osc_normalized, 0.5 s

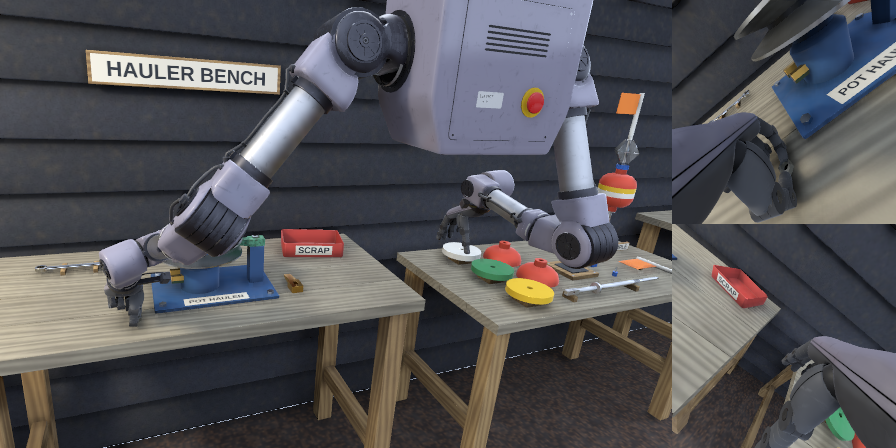R 330 -290 143, 0 0 -100, 100 0 0, 96, tips 15 -12 123, 26 105 124, 5 106 125, -16 106 122, -40 102 103. L 374 562 -2, 0 0 -100, -100 1 0, 5, tips 16 -31 108, 22 -58 109, 5 -45 63, -12 -43 56, -28 -40 51. Base. Camera -671 551 580, 86 -40 -31, -40 -92 8

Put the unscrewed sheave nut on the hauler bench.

[0.000, 0.000, 0.000, 0.000, 0.000, 0.000, -1.00, 0.000, 0.000, 0.000, 0.000, 0.000, 0.000, 0.000, 0.000, 0.000, 0.000, 0.000, 0.000, 0.000, 0.000, 0.000, 0.000, 0.000, 0.000, 0.000, 0.000, 0.000, 0.83, -0.008, 0.041, 0.006, 0.001, -0.040, 0.014, 0.000, 0.000, 0.000, 0.000, 0.000, 0.000, 0.000, 0.000, 0.000, 0.000, 0.000, 0.000]
